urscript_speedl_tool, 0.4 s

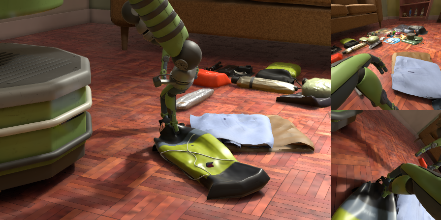R 45 498 1482, 18 98 1, -41 6 91, 0, tips 14 45 146, 24 55 146, 6 56 146. L 54 399 1709, 21 91 -36, -86 0 -51, 95, tips 15 14 145, 23 -96 144, 6 -96 144. Camera 552, 1 29 96, 100 -3 0

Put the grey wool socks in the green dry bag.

speedl(in_tool([0.000, 0.000, 0.000, 0.00, 0.00, 0.00]), a=5) # right
rq_move(187) # right
set_thumb([-0.011, -0.059, 0.012]) # right
set_index([0.000, 0.038, -0.002]) # right
set_middle([0.000, 0.035, -0.002]) # right
speedl(in_tool([0.000, 0.000, 0.000, 0.00, 0.00, 0.00]), a=5) # left
rq_move(48) # left
set_thumb([0.000, 0.000, 0.000]) # left
set_index([0.000, 0.000, 0.000]) # left
set_middle([0.000, 0.000, 0.000]) # left
